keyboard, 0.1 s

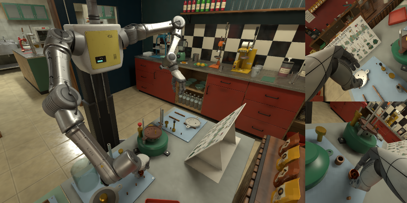R -64 668 467, 0 100 0, 46 0 89, 15, tips 15 29 134, 17 73 135, 7 48 68, -11 47 60. L 171 429 919, -1 100 0, -62 -1 79, 33, tips 15 -26 134, 26 -75 135, 7 -75 135, -11 -44 71. Base. Camera 700, 0 48 88, 100 0 0

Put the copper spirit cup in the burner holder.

R> f2 x15
